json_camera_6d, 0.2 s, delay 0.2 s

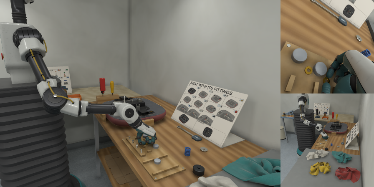R 34 265 908, -2 97 26, 98 -4 21, 3, tips 18 33 106, 19 59 107, 7 43 71, -10 40 63, -21 39 57. Base. Camera 473, 2 -97 -26
{"arm": {"position": [0.034, 0.265, 0.908], "rotation": [-0.211, -0.257, 0.943, 0.977, -0.037, 0.209], "gripper": 0.003, "thumb": [0.018, 0.033, 0.106], "index": [0.019, 0.059, 0.107], "middle": [0.007, 0.043, 0.071], "ring": [-0.010, 0.040, 0.063], "little": [-0.021, 0.039, 0.057]}, "base": [0.000, 0.000, 0.000]}

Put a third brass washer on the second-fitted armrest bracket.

{"arm": {"position": [0.021, 0.220, 0.932], "rotation": [-0.324, -0.252, 0.912, 0.946, -0.065, 0.319], "gripper": 0.000, "thumb": [0.018, 0.037, 0.104], "index": [0.019, 0.054, 0.106], "middle": [0.007, 0.043, 0.067], "ring": [-0.010, 0.040, 0.059], "little": [-0.020, 0.040, 0.054]}, "base": [0.000, 0.000, 0.000]}
